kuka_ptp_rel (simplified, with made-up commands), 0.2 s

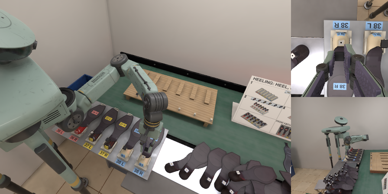R joints -11 101 73 123 -119 -88 -134, 399 -322 147, -22 -8 -97, -31 95 -1, 16. Torso joints 598. Base. Camera 143 -523 783, 54 47 -70, 68 -73 3

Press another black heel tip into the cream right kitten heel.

PTP_REL {A1 -0.10, A2 -0.08, A3 0.16, A4 0.45, A5 -0.07, A6 0.14, A7 0.04}
GRIP(8.3)
